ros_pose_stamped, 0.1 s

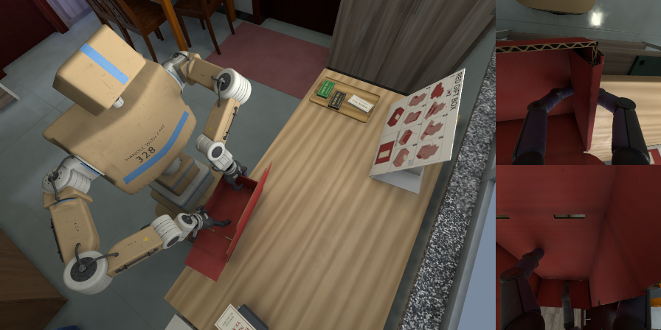R 369 -82 15, 0 48 -88, -100 -5 -2, 107, tips 0 -63 146, 0 60 147. L 389 91 25, 19 12 -97, -12 99 10, 13, tips 0 17 144, 0 -13 144. Base. Camera 701 -179 962, -32 33 -89, 83 54 -10
right_pose: {position: {x: 0.3690, y: -0.0820, z: 0.0153}, orientation: {x: -0.704, y: 0.666, z: 0.170, w: 0.178}}
right_gripper: {position: 0.1067}
right_thumb: {thumb_x: 0.0000, thumb_y: -0.0630, thumb_z: 0.1455}
right_index: {index_x: 0.0000, index_y: 0.0603, index_z: 0.1469}
left_pose: {position: {x: 0.3891, y: 0.0914, z: 0.0246}, orientation: {x: -0.055, y: 0.992, z: 0.054, w: 0.099}}
left_gripper: {position: 0.0135}
left_thumb: {thumb_x: 0.0000, thumb_y: 0.0169, thumb_z: 0.1438}
left_index: {index_x: 0.0000, index_y: -0.0132, index_z: 0.1436}
base: {forward: 0.0000, left: 0.0000, turn_left: 0.000}

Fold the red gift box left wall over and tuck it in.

right_pose: {position: {x: 0.3672, y: -0.0834, z: 0.0091}, orientation: {x: -0.701, y: 0.671, z: 0.179, w: 0.164}}
right_gripper: {position: 0.1028}
right_thumb: {thumb_x: 0.0000, thumb_y: -0.0586, thumb_z: 0.1465}
right_index: {index_x: 0.0000, index_y: 0.0602, index_z: 0.1470}
left_pose: {position: {x: 0.3884, y: 0.0929, z: 0.0244}, orientation: {x: -0.055, y: 0.992, z: 0.055, w: 0.099}}
left_gripper: {position: 0.0000}
left_thumb: {thumb_x: 0.0000, thumb_y: -0.0087, thumb_z: 0.1306}
left_index: {index_x: 0.0000, index_y: 0.0144, index_z: 0.1293}
